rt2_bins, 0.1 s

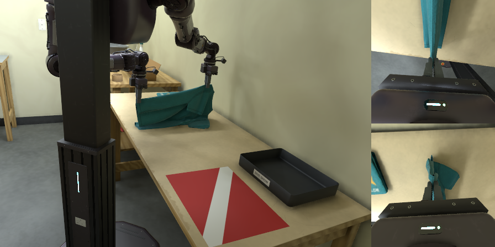R 660 -230 1004, 0 0 -100, -69 -72 0, 4. L 343 39 948, 0 1 -100, -69 -72 0, 4. Base. Camera -838 -573 1346, 89 27 -36, 32 -94 9

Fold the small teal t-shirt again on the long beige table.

0 128 127 126 128 128 128 253 128 128 127 128 128 128 251 128 128 128
